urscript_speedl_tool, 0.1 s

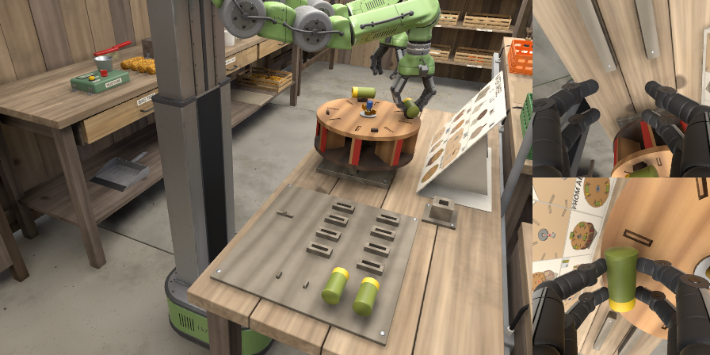R 423 410 1096, 8 100 0, -100 7 5, 27, tips 18 -20 146, 18 22 145, -18 22 145, -18 -21 145. L 433 407 1407, -9 99 -10, 70 0 -72, 50, tips 18 33 147, 18 -33 147, -18 -33 146, -18 33 147. Base. Camera 1414, 1 52 86, 100 -1 0

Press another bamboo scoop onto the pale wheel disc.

speedl(in_tool([0.000, -0.005, -0.019, 0.00, 0.00, 0.00]), a=5) # right
rq_move(232) # right
set_thumb([0.000, 0.000, 0.000]) # right
set_index([0.000, 0.000, 0.000]) # right
set_middle([0.000, 0.000, 0.000]) # right
set_ring([0.000, 0.000, 0.000]) # right
speedl(in_tool([0.005, 0.005, -0.002, 0.00, 0.00, 0.00]), a=5) # left
rq_move(153) # left
set_thumb([0.000, 0.000, 0.000]) # left
set_index([0.000, 0.000, 0.000]) # left
set_middle([0.000, 0.000, 0.000]) # left
set_ring([0.000, 0.000, 0.000]) # left
set_base([0.000, 0.000, 0.00])
